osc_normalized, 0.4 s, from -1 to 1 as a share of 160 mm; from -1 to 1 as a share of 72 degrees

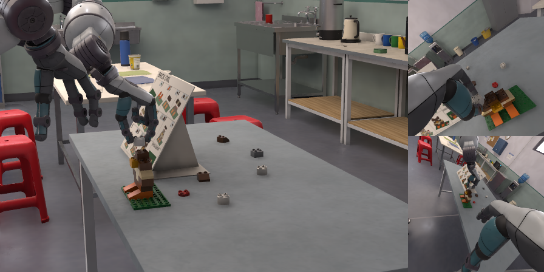R 385 -539 295, 1 0 -100, 66 75 0, 119, tips 21 -14 152, 30 130 154, 6 130 155. L 608 -83 156, 0 0 -100, -100 -1 0, 13, tips 22 -35 153, 23 -81 154, 9 -56 78. Base. Camera 299 -1832 554, 26 94 -22, 96 -27 -2

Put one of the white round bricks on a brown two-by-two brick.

[0.000, 0.000, 0.000, 0.000, 0.000, 0.000, -1.00, 0.000, 0.000, 0.000, 0.000, 0.000, 0.000, 0.000, 0.000, 0.000, -0.004, 0.002, -0.107, 0.000, -0.010, 0.000, 1.00, -0.001, 0.018, 0.006, 0.000, -0.016, 0.007, 0.000, 0.000, 0.000, 0.000, 0.000, 0.000]
